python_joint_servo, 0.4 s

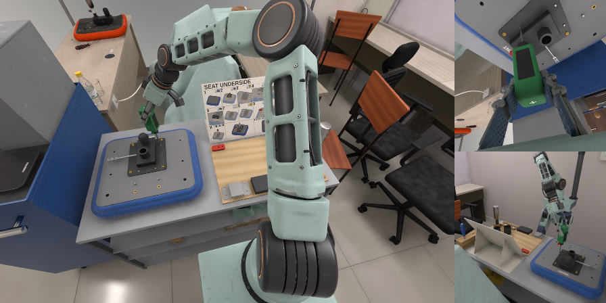R joints 17 47 50 88 -13 35 -43, 624 290 284, 22 53 -82, -92 39 1, 41. Torso joints 393. Base. Camera -6 117 773, 61 -14 -78, -23 -97 0
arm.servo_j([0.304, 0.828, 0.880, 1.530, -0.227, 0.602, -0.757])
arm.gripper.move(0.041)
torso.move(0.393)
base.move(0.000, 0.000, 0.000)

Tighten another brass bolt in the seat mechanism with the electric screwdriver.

arm.servo_j([0.199, 0.905, 0.783, 1.349, -0.245, 0.615, -0.682])
arm.gripper.move(0.032)
